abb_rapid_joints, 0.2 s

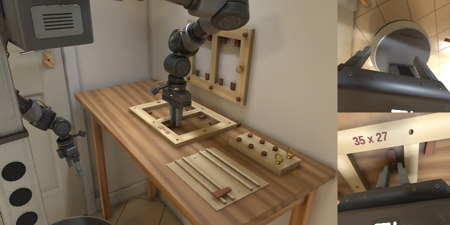R joints 78 23 -120 105 -58 -19 -9, 415 -184 820, -1 0 -100, 4 100 0, 21. L joints -30 -4 -3 78 -4 -42 3, 140 172 540, 11 -15 -98, 0 -99 15, 110. Torso joints 831. Base. Camera -198 -891 1270, 58 71 -41, 77 -63 0
T_ROB_R: MoveAbsJ [78.0,23.5,-120.2,105.4,-58.4,-18.9,-8.6], vmax, fine, tool0;
T_ROB_R: g_MoveTo 21.3;
T_ROB_L: MoveAbsJ [-30.0,-4.3,-2.9,77.7,-4.3,-41.5,3.5], vmax, fine, tool0;
T_ROB_L: g_MoveTo 110.0;
Set_torso [831.2];
Set_base [0.0,0.0,0.0];

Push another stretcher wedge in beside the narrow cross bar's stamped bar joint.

T_ROB_R: MoveAbsJ [77.7,23.4,-120.2,105.6,-58.4,-19.3,-8.4], vmax, fine, tool0;
T_ROB_R: g_MoveTo 20.2;
Set_base [-0.1,0.0,0.0];
